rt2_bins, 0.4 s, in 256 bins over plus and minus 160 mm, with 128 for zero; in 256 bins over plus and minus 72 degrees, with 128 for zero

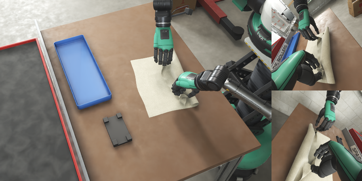R 508 -103 56, 0 1 -100, 32 95 1, 26, tips 15 26 124, 21 68 125, 4 67 125, -12 68 122, -28 70 109. L 510 87 56, 1 -1 -100, -33 95 -1, 17, tips 15 -34 123, 21 -67 125, 4 -65 125, -13 -65 122, -27 -67 109. Base. Camera 943 646 948, -23 -57 -79, -93 37 0

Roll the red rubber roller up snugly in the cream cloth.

0 141 101 153 130 126 109 149 128 125 128 128 132 128 128 132 128 128 132 128 128 132 128 117 115 150 123 123 146 171 128 130 128 128 128 128 128 126 128 128 127 128 128 127 128 128 128 128
